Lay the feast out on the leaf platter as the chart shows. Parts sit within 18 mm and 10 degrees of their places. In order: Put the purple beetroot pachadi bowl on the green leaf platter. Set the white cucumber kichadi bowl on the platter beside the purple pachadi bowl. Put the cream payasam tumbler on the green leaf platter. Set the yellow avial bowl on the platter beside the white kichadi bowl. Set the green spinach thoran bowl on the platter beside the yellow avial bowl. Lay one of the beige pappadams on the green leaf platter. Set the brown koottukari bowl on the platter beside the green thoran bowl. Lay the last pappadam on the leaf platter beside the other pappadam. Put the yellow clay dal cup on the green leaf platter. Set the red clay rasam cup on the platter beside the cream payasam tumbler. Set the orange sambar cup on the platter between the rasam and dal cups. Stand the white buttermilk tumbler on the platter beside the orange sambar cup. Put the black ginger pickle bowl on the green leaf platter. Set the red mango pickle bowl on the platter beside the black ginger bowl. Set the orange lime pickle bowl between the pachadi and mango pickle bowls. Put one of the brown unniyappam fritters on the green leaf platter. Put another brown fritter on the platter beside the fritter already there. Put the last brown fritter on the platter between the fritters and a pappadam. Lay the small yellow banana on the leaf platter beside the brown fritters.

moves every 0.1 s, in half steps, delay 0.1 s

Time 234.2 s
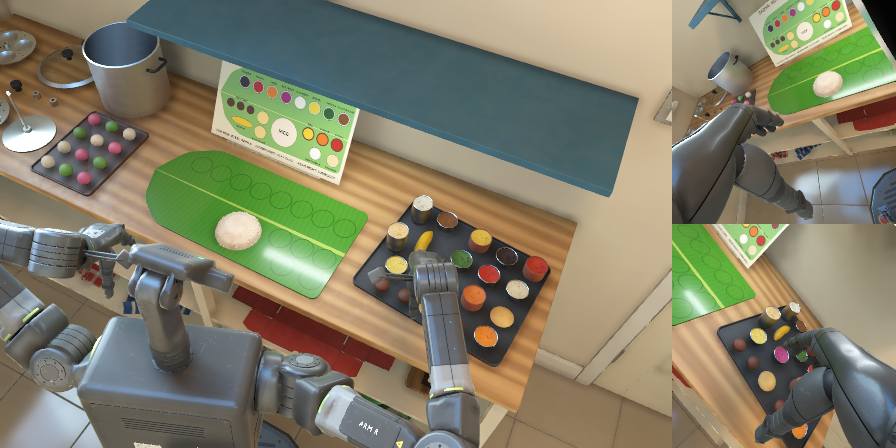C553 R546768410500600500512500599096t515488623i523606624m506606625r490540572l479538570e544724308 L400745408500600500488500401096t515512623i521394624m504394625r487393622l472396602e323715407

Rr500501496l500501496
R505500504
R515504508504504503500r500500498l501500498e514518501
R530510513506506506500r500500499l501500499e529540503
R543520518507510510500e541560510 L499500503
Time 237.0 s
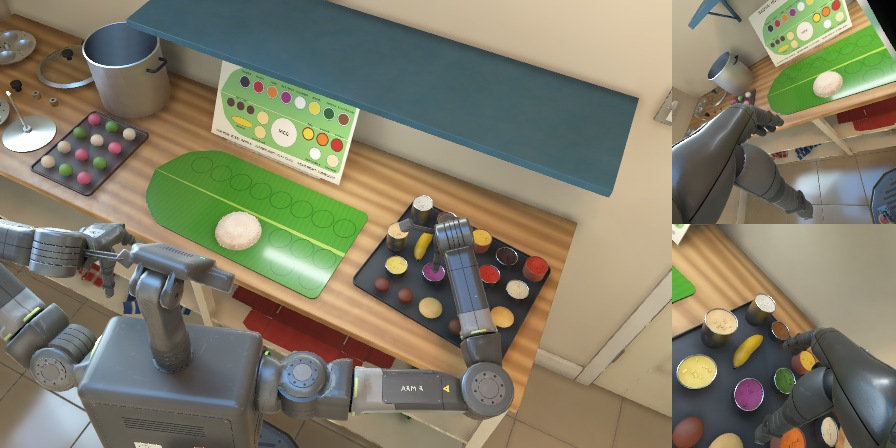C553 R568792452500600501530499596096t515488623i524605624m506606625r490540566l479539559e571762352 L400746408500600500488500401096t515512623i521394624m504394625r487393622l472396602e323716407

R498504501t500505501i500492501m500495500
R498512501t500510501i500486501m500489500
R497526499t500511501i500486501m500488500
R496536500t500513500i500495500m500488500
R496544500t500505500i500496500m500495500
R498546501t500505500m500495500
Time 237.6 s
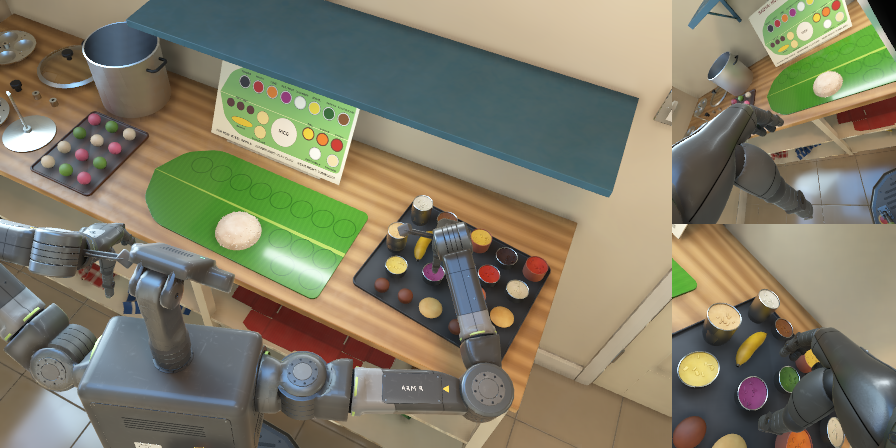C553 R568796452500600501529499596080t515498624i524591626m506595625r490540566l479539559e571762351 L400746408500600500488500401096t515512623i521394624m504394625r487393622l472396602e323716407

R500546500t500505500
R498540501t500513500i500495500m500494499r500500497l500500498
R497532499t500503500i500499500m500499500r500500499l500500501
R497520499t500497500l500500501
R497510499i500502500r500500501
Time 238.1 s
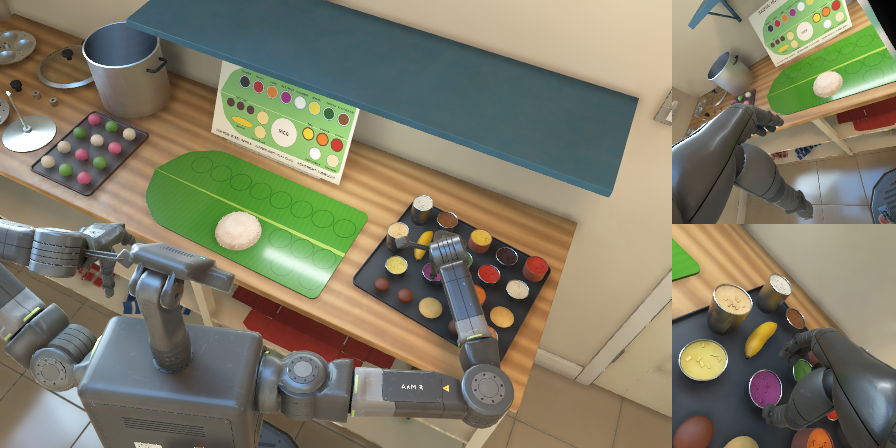C553 R568808452500600501529499596060t515511624i524586626m506587625r490540565l479539558e571763350 L400746408500600500488500401096t515512623i521394624m504394625r487393622l472396602e323716407

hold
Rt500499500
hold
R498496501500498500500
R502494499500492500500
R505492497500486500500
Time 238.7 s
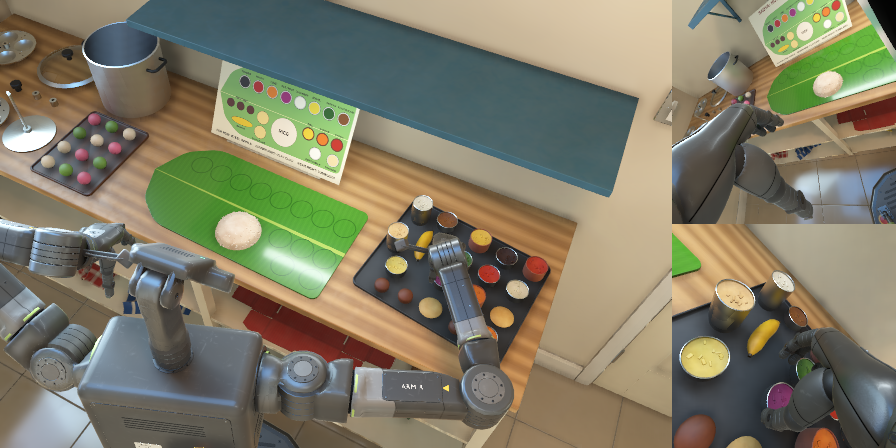C553 R568810452500600501529499596068t515505624i524588626m506588625r490540566l479539560e571763350 L400746408500600500488500401096t515512623i521394624m504394625r487393622l472396602e323716407

R510490493500476500500
R513488491500464500500
R514488488500458500500
R514490488500460500500
R515492490500460500500
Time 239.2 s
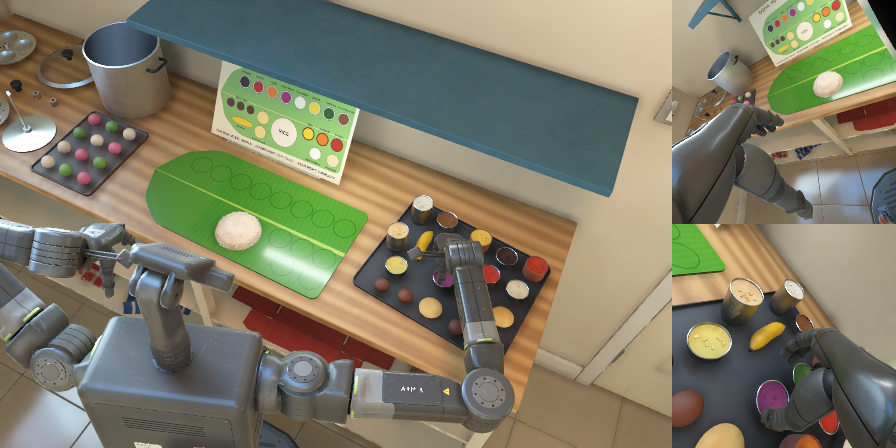C553 R571808450500600501505499600068t515505624i524588626m506588625r490540566l479539560e570762347 L400746408500600500488500401096t515512623i521394624m504394625r487393622l472396602e323716407

R513496491499462498500
R508498494499472498500
R504498495500484500500
hold
hold
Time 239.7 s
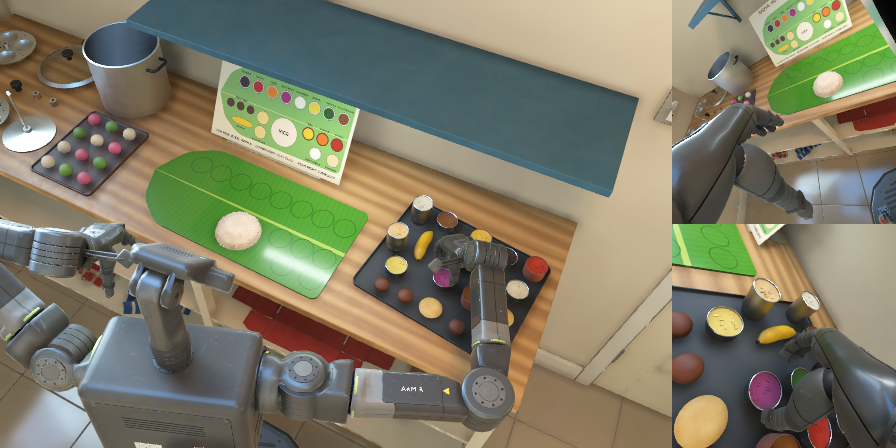C553 R574807448500600501478499598068t515505624i524588626m506588625r490540566l479539560e570762348 L400746408500600500488500401096t515512623i521394624m504394625r487393622l472396602e323716407

hold
R500504500
R499512498
R501524497
R498532496
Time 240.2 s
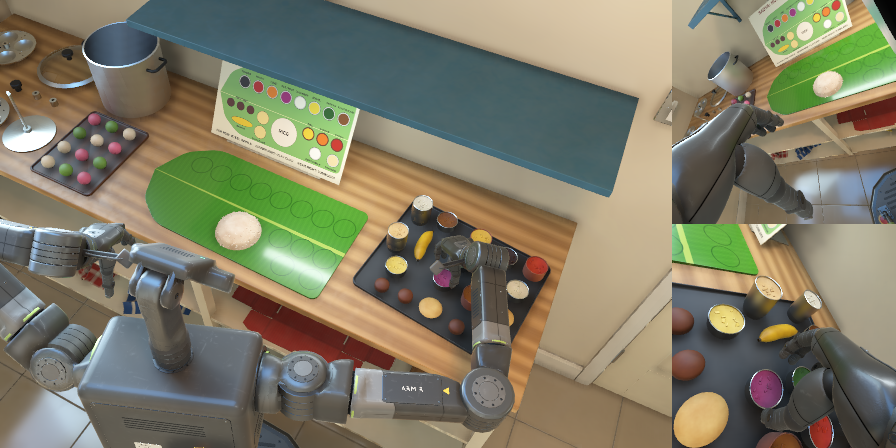C553 R574809447499600501478499597068t515505624i524588626m506588625r490540566l479539560e570762348 L400746408500600500488500401096t515512623i521394624m504394625r487393622l472396602e323716407

R499536498
R497534499t500503500i500498500m501497500
R497528499t500509500i500492500m501492500
R497518499t500512500i500489500m500488500
R498508501t500512500i500489500m500488500
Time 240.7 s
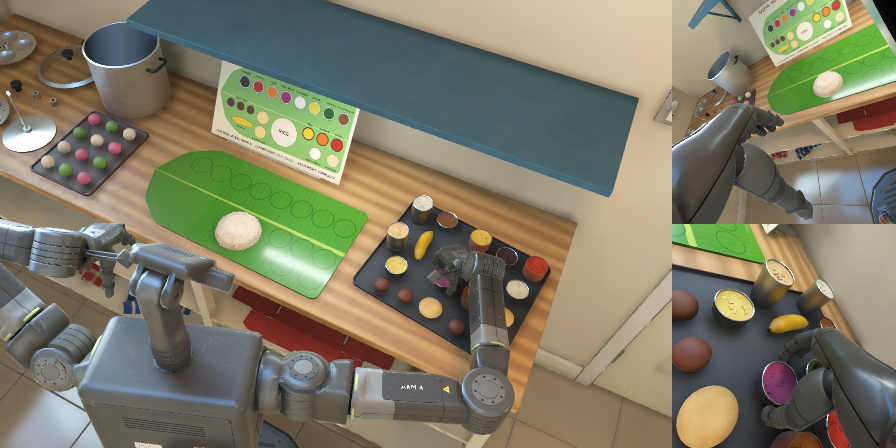C553 R574817447499600501478499597063t515508624i524586626m507585625r490540566l479539560e570763348 L400746408500600500488500401096t515512623i521394624m504394625r487393622l472396602e323716407

Rt500503500i500499500m500498500l500500499
Rt500507499i500499499m500498499r500500498l500500498
Rt501513498i499497499m500497498r500500497l500500497
Rm500495498l501500497
Rt501513499i499493500m500492499r500500497
R498490501r500500497l501501498
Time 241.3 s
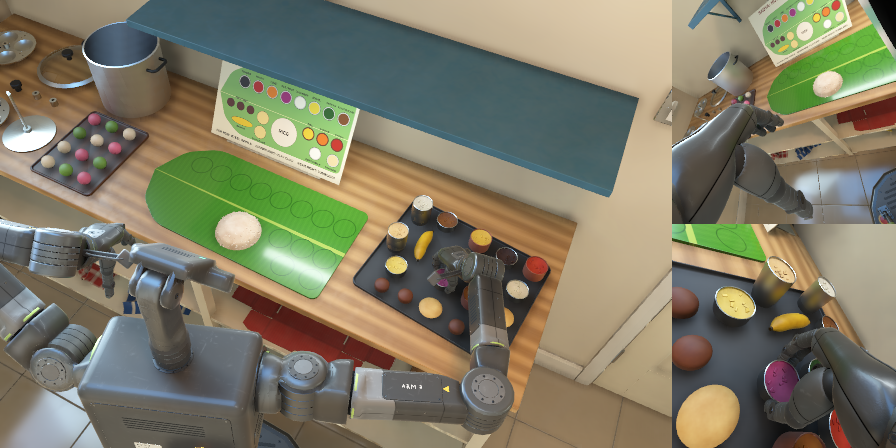C553 R575819447499600501478499597049t515516624i523579625m506580625r490540563l479539557e570763348 L400746408500600500488500401096t515512623i521394624m504394625r487393622l472396602e323716407

R498482501t500512499l500500498
R498470501t500513498r500500497l500500498
R499462498i500494499l500500498
R499458498
R498460501r499501498l500501498
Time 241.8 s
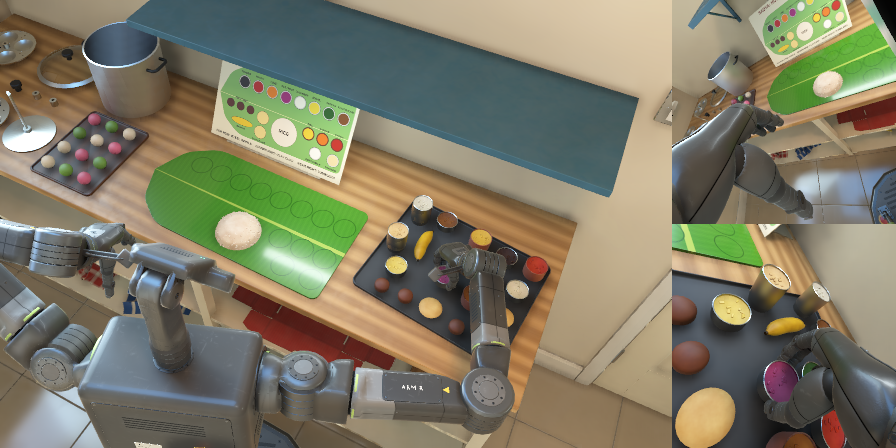C553 R575814447499600501478499597049t515515625i524578626m506579625r491540559l479540554e570762347 L400746408500600500488500401096t515512623i521394624m504394625r487393622l472396602e323716407

R498474501
hold
Rr500501499l500501499
hold
R496496502
R491488505r500501499
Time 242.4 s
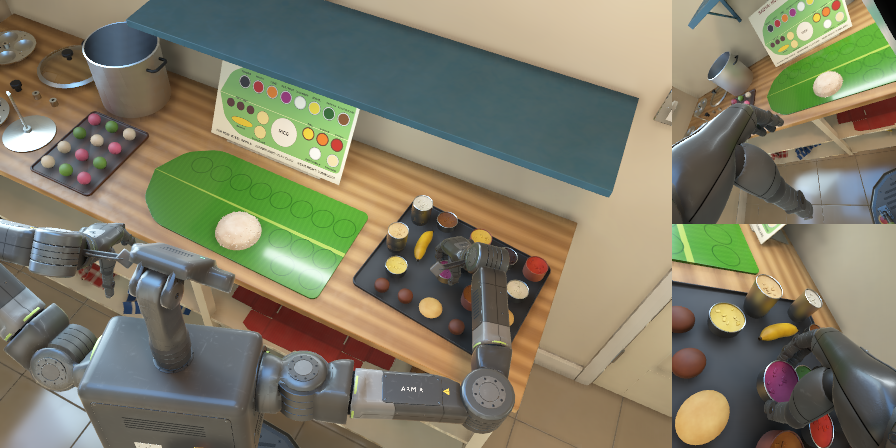C553 R575809447499600501478499597048t515515624i524578625m506579625r490542557l478541552e570762347 L400746408500600500488500401096t515512623i521394624m504394625r487393622l472396602e323716407

R482476509
R463462520
R442452536
R421450547500502500500
R408454556500504500500
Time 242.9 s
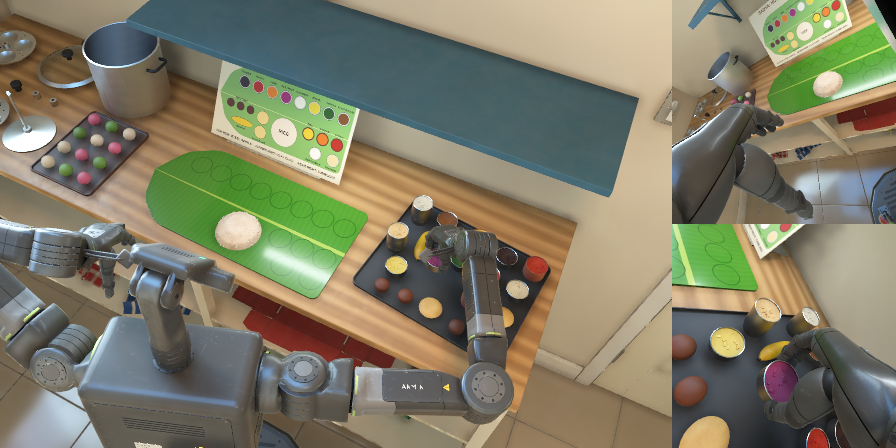C553 R566801453499600501478499597048t515515624i524578625m506579625r490542556l478541551e571763351 L400746408500600500488500401096t515512623i521394624m504394625r487393622l472396602e323716407

R402466559e497500567
R399478561500502500500e493496572
R401488560502502499500
R396494560502504499500
R397496562
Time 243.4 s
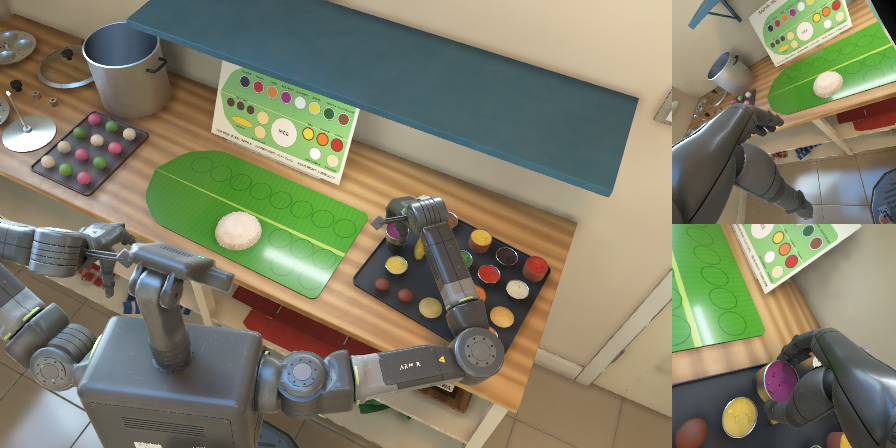C553 R541795468500600501480499598048t515515624i524578625m506579625r490542556l478541551e569763369 L400746408500600500488500401096t515512623i521394624m504394625r487393622l472396602e323715407

R397496562500502500500 L497498499
R399498561500502500500e466496589
R398498559500504500500e458492591
R398496559e451494590
R398496559e443496589
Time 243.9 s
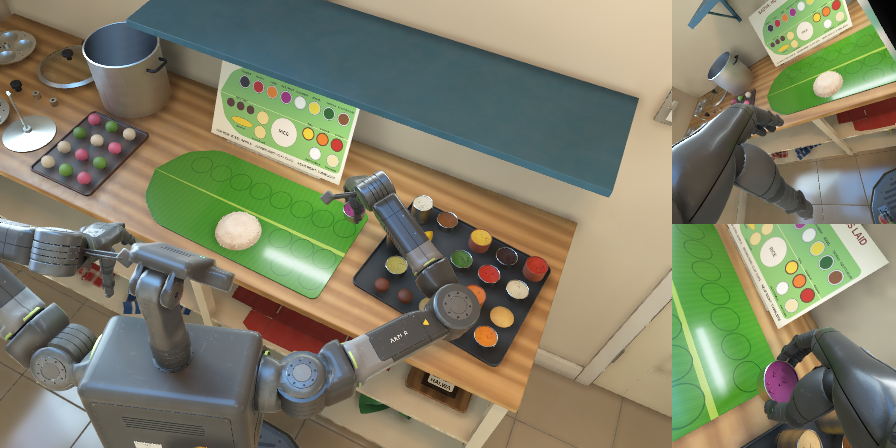C553 R515795485500600501483499599048t515515624i524578625m506579625r490542556l478541551e562763393 L400746409500600500488500401096t515512623i521394624m504394625r487393622l472396602e323716407

R398498559502502499500e437494586
R398498559502504499500e431494582
R398498559e423494577
R400504558501504502500e419496573
R401514560
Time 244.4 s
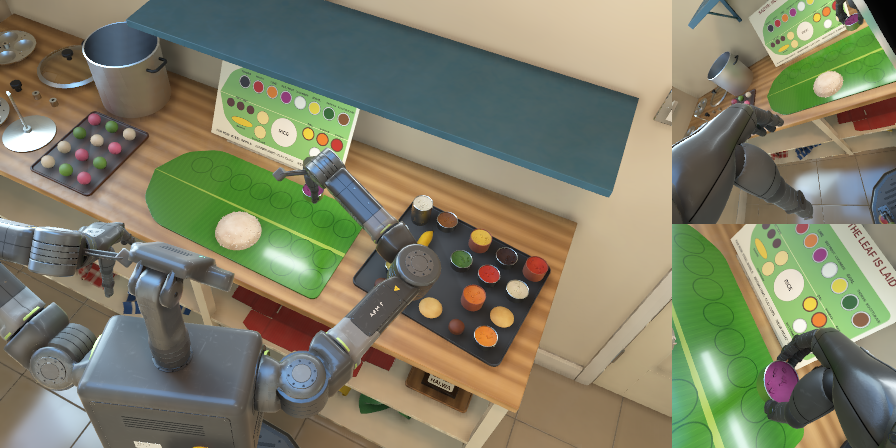C553 R489795501500600501485499599048t515515624i524578625m506579625r490542556l478541551e545761415 L400746409500600500488500401096t515512623i521394624m504394625r487393622l472396602e323715407

R406528557502502499500
R405538555502502499500
R408546554
R416552550503502501500
R426556544503504501500e410520530
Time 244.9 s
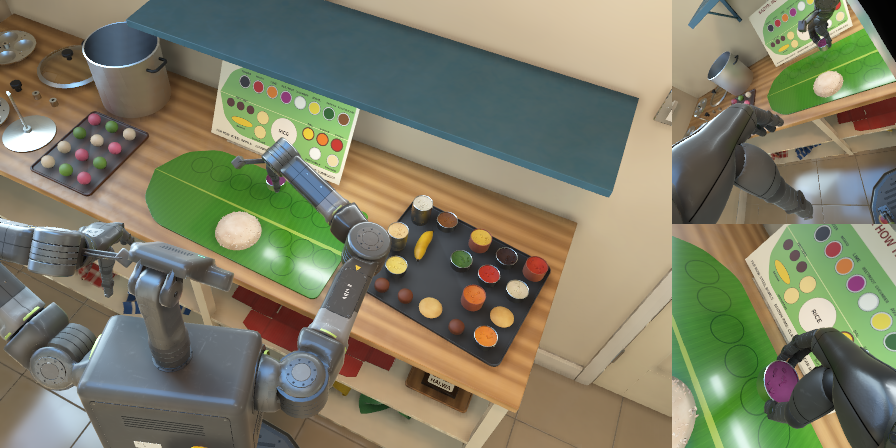C553 R467803515500600500487500599048t515515624i524578625m506579625r490542556l478541551e521764430 L399746409500600500488500401096t515512623i521394624m504394625r487393622l472396602e323716407

R445556532
R466546521
R487536509
R497524504t501510499i499496500m500495499
R503512501t500503500i500499500m500498500
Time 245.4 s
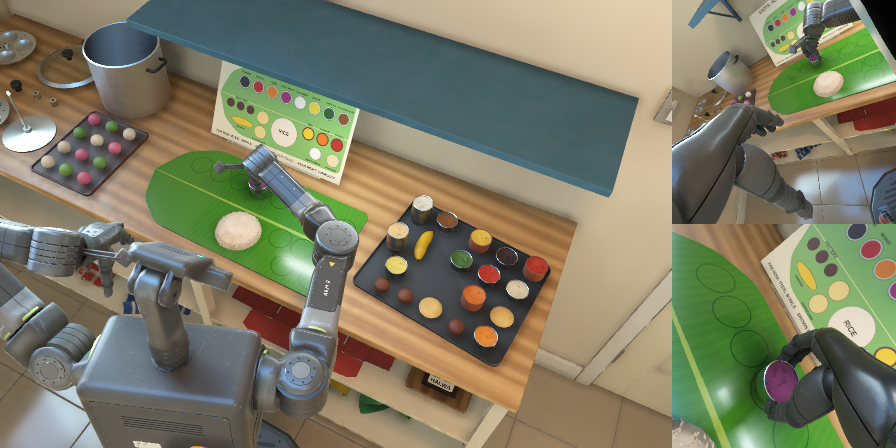C553 R454817523500600501489499599048t515515624i524578625m506579625r490542556l478541551e505769435 L399746409500600500488500401096t515512623i521394624m504394625r487393622l472396602e323715407

R503504496500500500500t500499500i500501500m500501500
R503500496t500499500i500501500m500501500
Rt500498500i500502500m500502500
Rt500498500i500502500m500502500
Rt500494500i500505500m500506500r500499501l500499501
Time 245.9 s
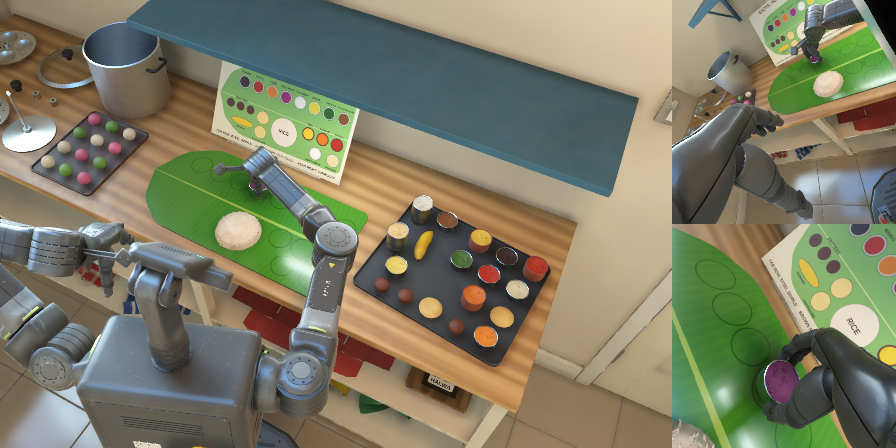C553 R454818523500600501489499599053t515513625i524580625m506581626r490542556l478541551e505770435 L399746409500600500488500401096t515512623i521394624m504394625r487393622l472396602e323715407

Rt500493500i500506500m500506500r500497503l500499504
Ri500505500r500499506l500499503
R504496498r500499505l501499506
R505496497t500499500
Rr500500502l501499504
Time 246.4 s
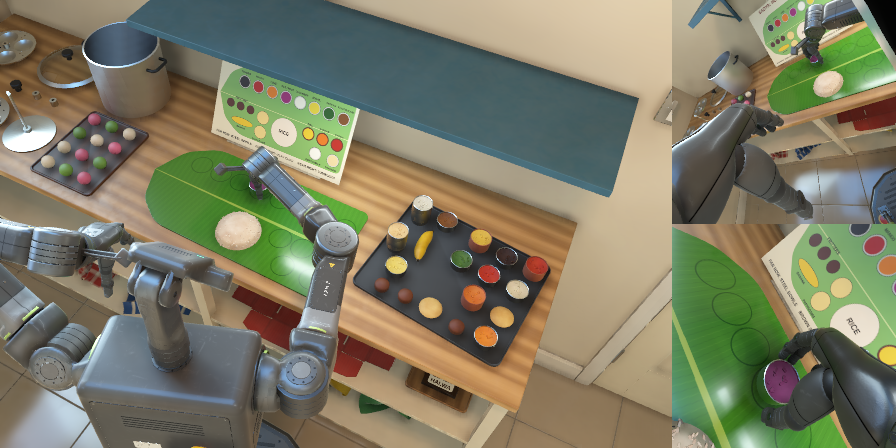C553 R454818523500600501489499599066t515506625i524587625m507587626r490540562l478540556e505770435 L399746409500600500488500401096t515512623i521394624m504394625r487393622l472396602e323715407

Rr500500502
Rr500500502
Rr500500502
R501494497r500500502
R503484496
R506470494
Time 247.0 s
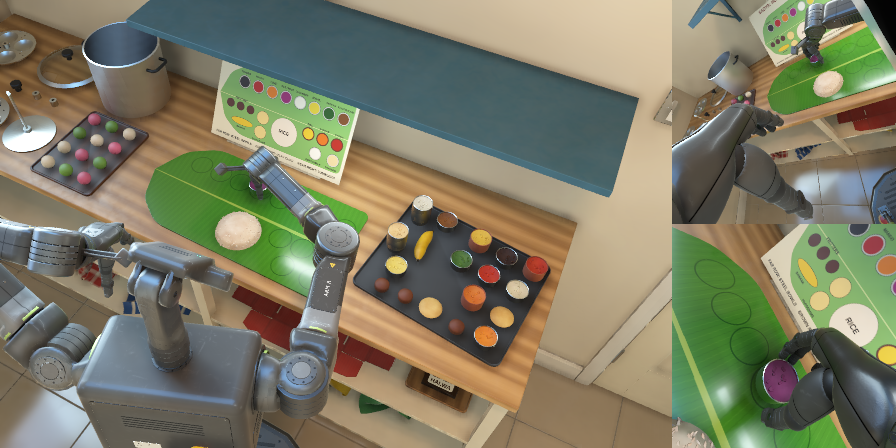C553 R454818523500600501489499599066t515506625i524587625m507587626r490540565l479539559e505770435 L399746409500600500488500401096t515512623i521394624m504394625r487393622l472396602e323715407

R516456491
R532446483t500499500i500501500m500501500
R557438472
R577438461e582470474
R591444454500502500500e590472465
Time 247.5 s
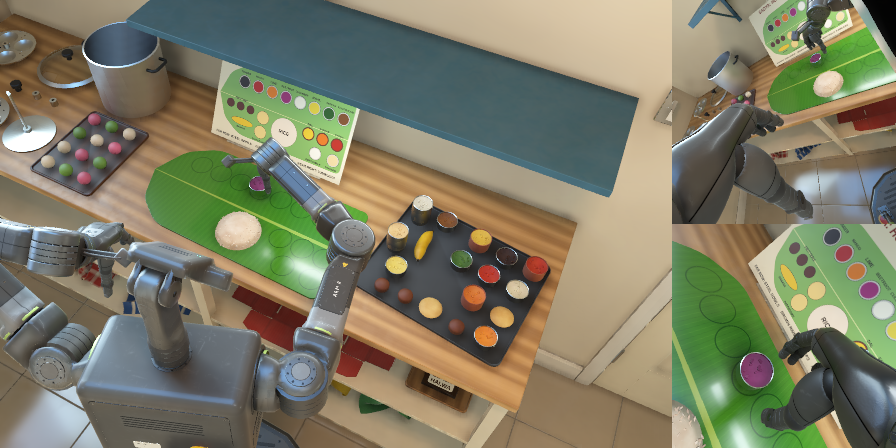C553 R463806519500600502489498599068t515505625i524587625m507588626r490540566l479539559e513766433 L399746409500600500488500401096t515512623i521394624m504394625r487393622l472396602e323715407

R598456450e591482458
R602472450e592494451
R604486449e587500447
R604494449e583504439
R603496447e577504436
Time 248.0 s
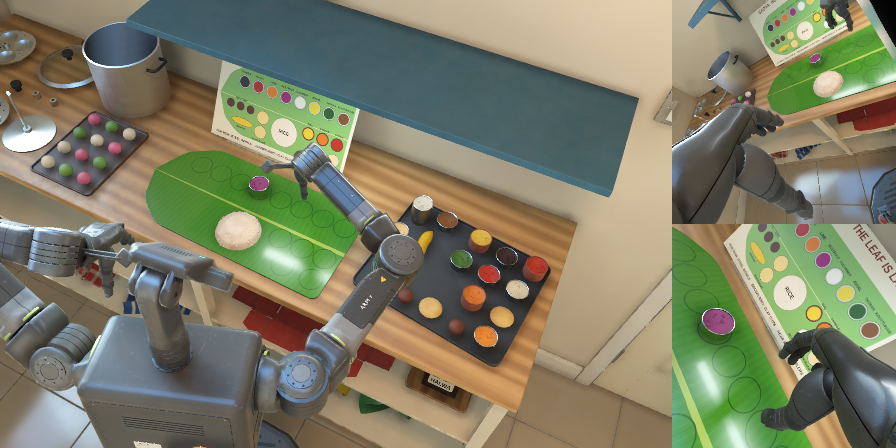C553 R485798507500600502490498599068t515505625i524588625m507588626r490540566l479539559e537762421 L399746409500600500488500401096t515512623i521394624m504394625r487393622l472396602e323716407

R603498447498502501500e572504432
R605498446
R603496447
R603498447
R603498447
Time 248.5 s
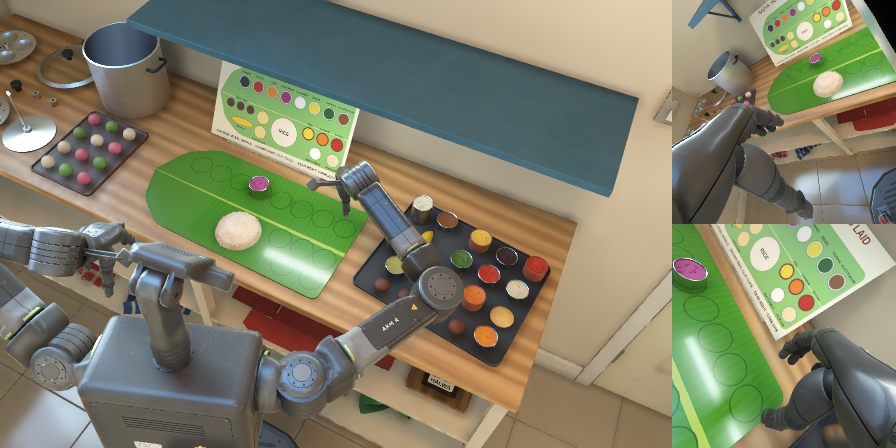C553 R512798494500600501491499600068t515505625i524588625m507588626r490540566l479539559e555763403 L400746408500600500488500401096t515512623i521394624m504394625r487393622l472396602e323716407

R604498449500502500500
R602496450e536496424
R603498447e532494424
R601498448e527496427
R603500447499502498500e522498427
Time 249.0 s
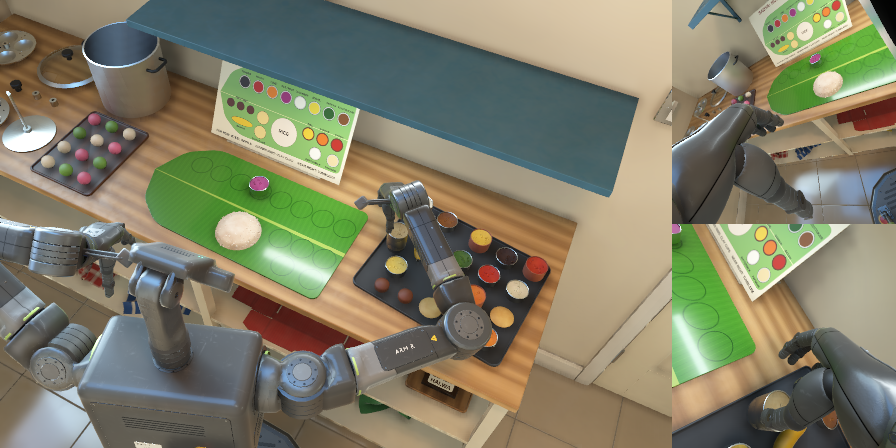C553 R541798479500600502492498600068t515505625i524588625m507588626r490540566l479539559e566764383 L400746408500600500488500401096t515512623i521394624m504394625r487393622l472396602e323715407

R601498448
R601498448
R602504450
R602506450500502500500
R601510448
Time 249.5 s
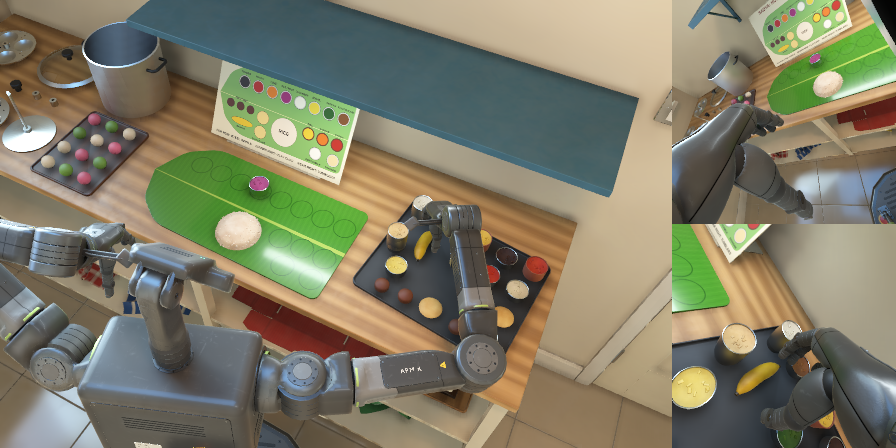C553 R568799465500600502493498600068t515505625i524588625m507588626r490540566l479539559e570763366 L400746408500600500488500401096t515512623i521394624m504394625r487393622l472396602e323716407

R601510448
R601512448
R601514448
R601514448
R599514452500502500500
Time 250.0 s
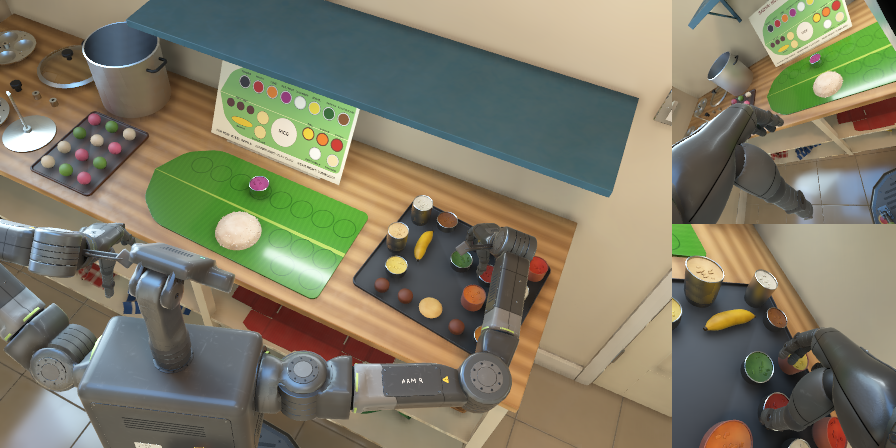C553 R595802452500600502493498600068t515505625i524588625m507588626r490540566l479539559e571763356 L400746408500600500488500401096t515512623i521394624m504394625r487393622l472396602e323716407

R599514452
R587512455
R571510464
R549508474
R526506486
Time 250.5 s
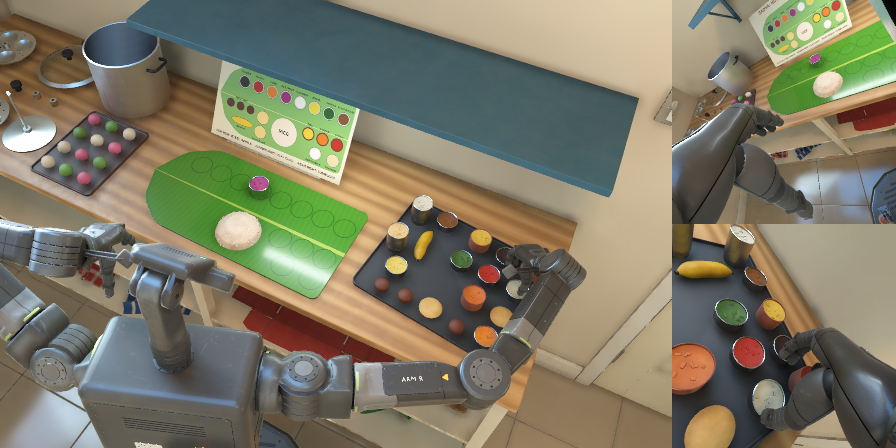C553 R617806440499600502494498600068t515505625i524588625m507588626r490540566l479539559e571764358 L400745408500600500488500401096t515512623i521394624m504394625r487393622l472396602e323716407

R511502494499502498500
hold
hold
hold
hold
hold
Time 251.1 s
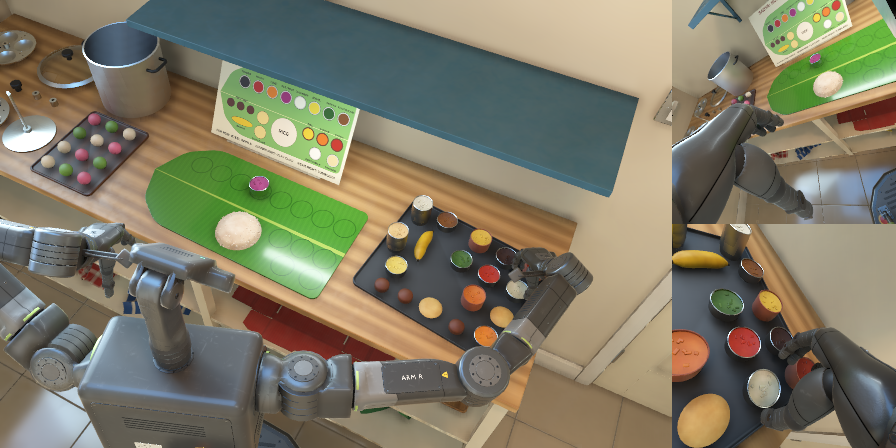C553 R620807439500600501495499600068t515505625i524588625m507588626r490540566l479539559e571764360 L400746408500600500488500401096t515512623i521394624m504394625r487393622l472396602e323716407

R496498502
hold
R496498500
hold
hold
R497504499
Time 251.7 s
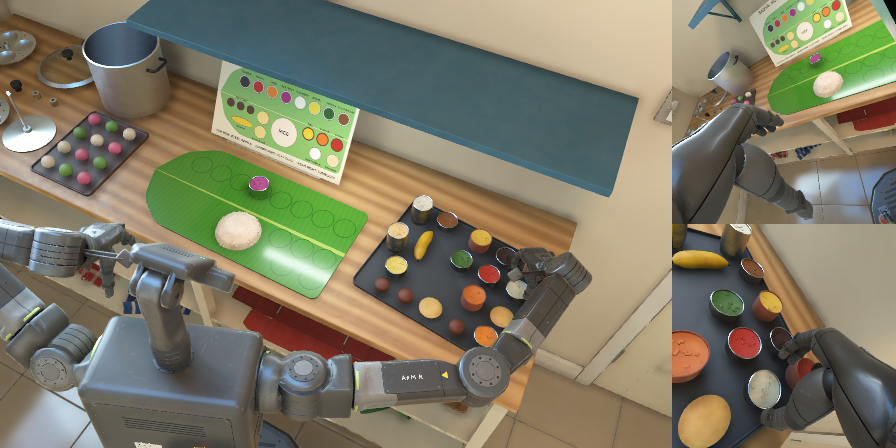C553 R619807439500600501495499600068t515505625i524588625m507588626r490540566l479539559e571764360 L400746408500600500488500401096t515512623i521394624m504394625r487393622l472396602e323716407

R496512497
R496524497
R496530497
R496534497
R497534499t500502500i500497500m500497500
